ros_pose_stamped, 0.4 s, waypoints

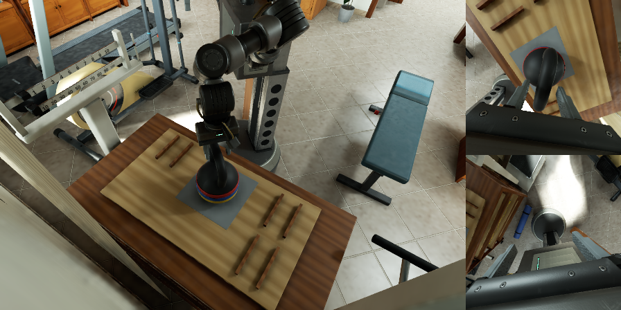R 317 10 389, 0 0 -100, 0 -100 0, 110. L 342 679 237, 0 0 -100, 100 3 0, 53. Base. Camera 444 1147 854, -19 -58 -79, -96 26 4
right_pose: {position: {x: 0.3168, y: 0.0098, z: 0.3892}, orientation: {x: -1.000, y: 0.000, z: 0.000, w: 0.000}}
right_gripper: {position: 0.1100}
left_pose: {position: {x: 0.3415, y: 0.6788, z: 0.2373}, orientation: {x: -0.698, y: -0.716, z: 0.001, w: 0.001}}
left_gripper: {position: 0.0532}
base: {forward: 0.0000, left: 0.0000, turn_left: 0.000}

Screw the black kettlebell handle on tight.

right_pose: {position: {x: 0.3166, y: 0.0096, z: 0.3892}, orientation: {x: -1.000, y: 0.000, z: 0.000, w: 0.000}}
left_pose: {position: {x: 0.3414, y: 0.6785, z: 0.2280}, orientation: {x: -0.794, y: -0.608, z: 0.001, w: 0.000}}
left_gripper: {position: 0.0000}
